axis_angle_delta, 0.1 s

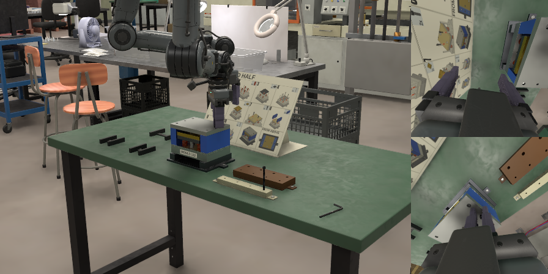R 212 29 146, 0 0 -100, -11 -99 0, 15. L 301 199 170, 0 0 -100, -94 -34 0, 94. Base. Camera -388 -1604 622, 31 91 -29, 94 -33 -2

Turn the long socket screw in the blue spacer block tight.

right position: -2.1 0.8 0.0; rotation: -0.27 -0.77 0.59 0.1; gripper: 1.4
left position: -0.1 0.1 0.0; rotation: 0.76 0.62 0.16 0.1
base: 0.0 0.0 0.0
